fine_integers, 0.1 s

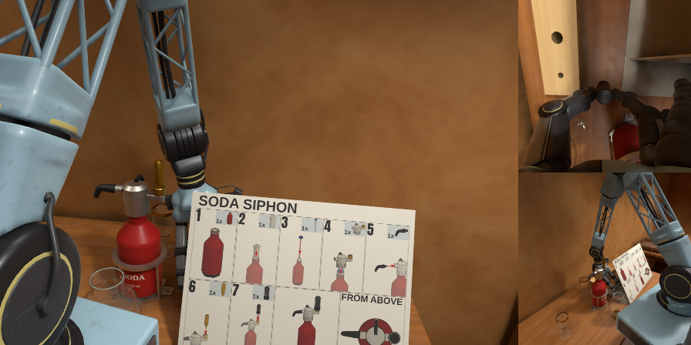R 557 -28 65, 4 -20 -98, -97 -22 1, 21, tips 0 -24 176, 30 118 163, 0 20 178, -30 117 163. Camera -153 -309 632, 88 22 -43, 27 -96 7
55735,-2849,6503,23457,-18651,2377,2091,0,-2411,17552,3034,11755,16271,0,2010,17766,-3034,11731,16305

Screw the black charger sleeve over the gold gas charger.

55877,-2791,8290,23457,-18655,2378,617,0,-744,16929,3034,10955,16871,0,-591,16667,-3034,10931,16905
